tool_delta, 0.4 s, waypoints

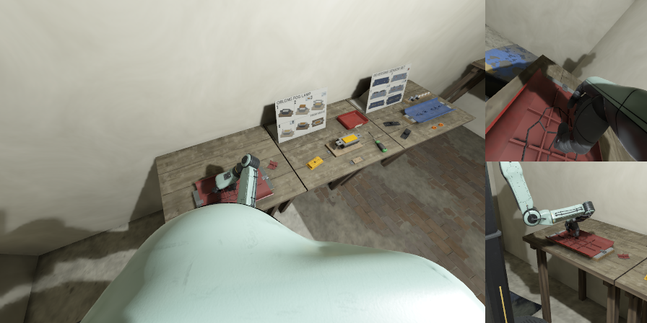R -102 858 358, -11 99 -2, -96 -11 -24, 21, tips 22 28 130, 23 85 131, 7 52 89, -14 49 79. Camera 929, 0 84 54, 100 0 0

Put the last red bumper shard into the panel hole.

R441472448500497529502t500498499i500502500m500500500r500500499
